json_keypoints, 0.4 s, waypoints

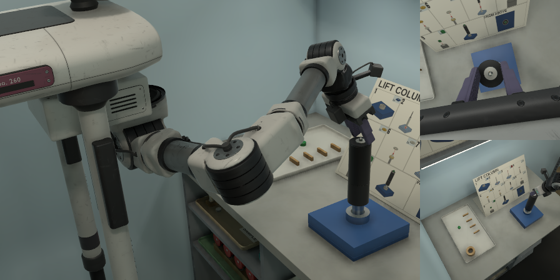R 693 -194 266, 45 -2 -89, -6 -100 0, 37. Base. Camera -106 -1036 819, 40 81 -43, 87 -48 -8
{"arm": {"points": [638.9, -191.5, 373.2, 694.6, -166.1, 266.1, 691.4, -222.8, 266.0]}, "base": [0.0, 0.0, 0.000]}

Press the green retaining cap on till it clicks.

{"arm": {"points": [643.7, -182.8, 393.1, 699.4, -157.8, 286.1, 696.2, -213.5, 286.0]}, "base": [0.0, 0.1, 0.000]}
